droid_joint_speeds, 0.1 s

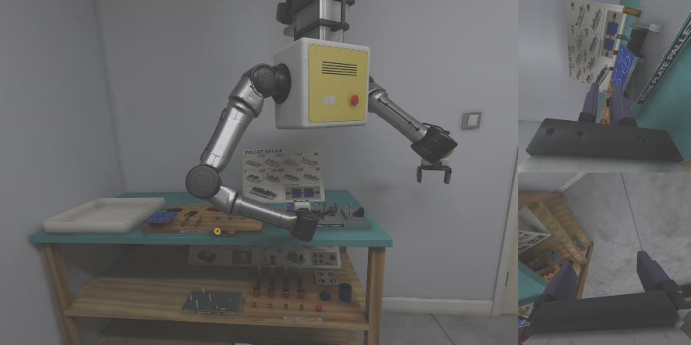R joints -54 0 72 113 51 -90 -11, -120 -560 938, 1 0 -100, -76 -65 -1, 94. L joints -3 40 -120 104 -110 -88 20, -19 113 908, 83 -55 -7, -6 3 -100, 21. Torso joints 660. Base. Camera -714 638 1228, 87 -45 -20, -47 -88 -4

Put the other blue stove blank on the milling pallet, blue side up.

[0.00, 0.01, 0.01, -0.01, 0.00, 0.00, 0.00, 0.00, 0.33, 0.64, -0.15, 0.50, 0.02, 0.12, 0.20, 0.74, 0.001, 0.000, 0.000, 0.00]
